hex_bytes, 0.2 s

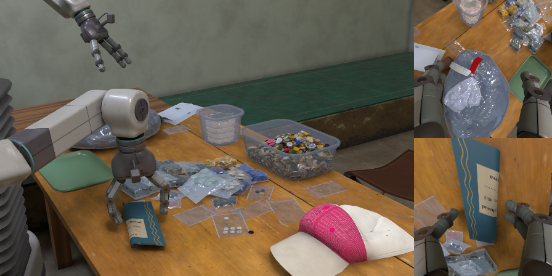R -169 551 1053, 2 100 0, -97 2 -24, 81, tips 0 -52 145, 12 46 147, -12 46 147. L -298 350 1633, 48 84 -26, -32 -10 -94, 126, tips 0 76 145, 12 -74 147, -12 -74 147. Camera 590, -1 34 94, 100 4 0

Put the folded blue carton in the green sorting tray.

8317F380381D7F98006C18008037FF8007E68008007E6800800800800800800800000800800800800800800800800800
